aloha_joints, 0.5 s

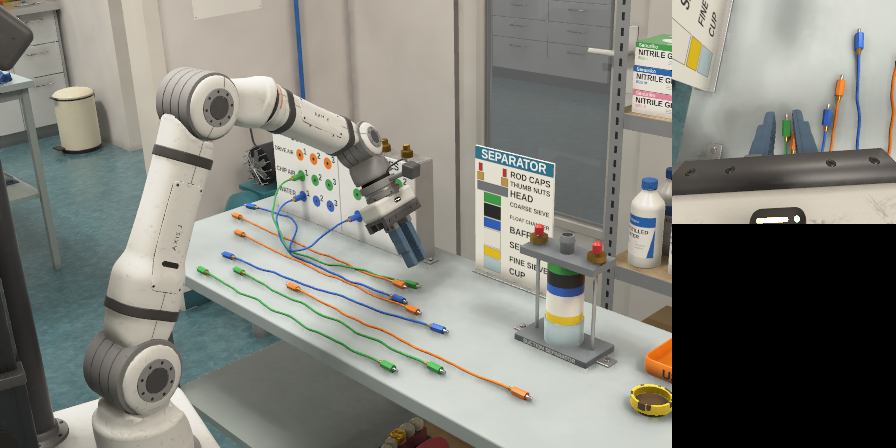R joints -20 21 100 -35 60 100, 595 78 62, 23 -44 -87, -88 -47 0, 19. Torso joints 337. Base. Camera -160 -1192 722, 40 84 -37, 89 -45 -6
[-0.350, 0.358, 1.738, -0.602, 1.056, 1.742, 0.18, 0.337, 0.000, 0.000, 0.000]

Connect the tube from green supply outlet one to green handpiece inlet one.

[-0.345, 0.398, 1.717, -0.594, 1.088, 1.821, 0.18, 0.337, 0.000, 0.000, 0.000]
